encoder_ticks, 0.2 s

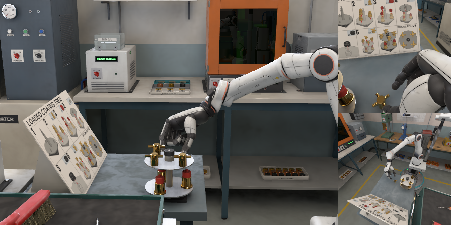R joints 42 17 99 44 60 -59, 640 -234 74, 21 58 -79, 94 -35 0, 23, tips 21 35 177, 21 98 178, 9 61 105, -14 57 94, -30 55 85. Torso joints 383. Base. Camera 567 1136 588, 6 -96 -26, -100 -6 0
2523,2247,3178,2547,2732,1375,23,21,35,177,21,98,178,9,61,105,-14,57,94,-30,55,85,383,0,0,2048

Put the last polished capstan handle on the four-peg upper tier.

2499,2253,3203,2587,2690,1364,23,21,35,177,21,98,177,9,62,105,-14,58,93,-30,55,85,383,0,0,2048
